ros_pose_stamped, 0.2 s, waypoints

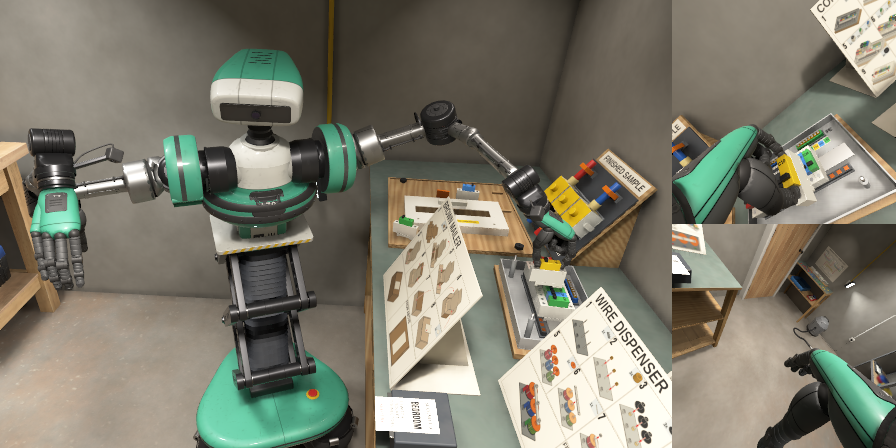R 432 -407 309, 0 0 -100, 100 0 0, 96, tips 15 -12 123, 21 106 124, 4 106 125, -13 107 122, -28 104 102. L 525 593 185, 1 0 -100, -43 -90 0, 25, tips 15 -19 124, 15 -73 125, 7 -45 63, -10 -43 56, -22 -42 51. Base. Camera 1286 -210 826, -82 28 -49, 31 95 3
right_pose: {position: {x: 0.4316, y: -0.4074, z: 0.3092}, orientation: {x: -0.707, y: -0.707, z: 0.000, w: 0.001}}
right_gripper: {position: 0.0960}
right_thumb: {thumb_x: 0.0150, thumb_y: -0.0121, thumb_z: 0.1231}
right_index: {index_x: 0.0211, index_y: 0.1057, index_z: 0.1242}
right_middle: {middle_x: 0.0040, middle_y: 0.1063, middle_z: 0.1253}
right_ring: {ring_x: -0.0125, ring_y: 0.1067, ring_z: 0.1216}
right_little: {little_x: -0.0281, little_y: 0.1044, little_z: 0.1022}
left_pose: {position: {x: 0.5248, y: 0.5933, z: 0.1846}, orientation: {x: 0.976, y: -0.219, z: 0.007, w: 0.000}}
left_gripper: {position: 0.0252}
left_thumb: {thumb_x: 0.0151, thumb_y: -0.0191, thumb_z: 0.1244}
left_index: {index_x: 0.0152, index_y: -0.0734, index_z: 0.1254}
left_middle: {middle_x: 0.0066, middle_y: -0.0451, middle_z: 0.0627}
left_ring: {ring_x: -0.0099, ring_y: -0.0431, ring_z: 0.0557}
left_little: {little_x: -0.0222, little_y: -0.0419, little_z: 0.0506}
base: {forward: 0.0000, left: 0.0000, turn_left: 0.000}

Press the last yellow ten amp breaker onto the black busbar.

right_pose: {position: {x: 0.4310, y: -0.4069, z: 0.3096}, orientation: {x: -0.707, y: -0.707, z: 0.000, w: 0.000}}
right_thumb: {thumb_x: 0.0149, thumb_y: -0.0120, thumb_z: 0.1231}
left_pose: {position: {x: 0.5241, y: 0.5936, z: 0.1859}, orientation: {x: 0.975, y: -0.220, z: 0.007, w: 0.002}}
left_gripper: {position: 0.0103}
left_thumb: {thumb_x: 0.0168, thumb_y: -0.0369, thumb_z: 0.1208}
left_index: {index_x: 0.0172, index_y: -0.0551, index_z: 0.1214}
left_middle: {middle_x: 0.0066, middle_y: -0.0451, middle_z: 0.0631}
left_ring: {ring_x: -0.0100, ring_y: -0.0432, ring_z: 0.0555}
left_little: {little_x: -0.0217, little_y: -0.0419, little_z: 0.0515}
base: {forward: 0.0032, left: -0.0019, turn_left: -0.036}
